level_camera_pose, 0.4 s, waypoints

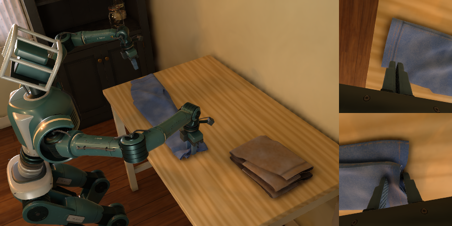R -12 1019 1149, -5 99 10, 49 11 -86, 30. L -278 919 1736, 16 98 8, 43 0 -90, 3. Base. Camera 1834, -6 58 81, 99 10 0
R497755537495599510549511414030 L430730684516598508543500410003 B500500500

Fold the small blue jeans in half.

R496755539495599509549511414017 L431730684516598508543500410007
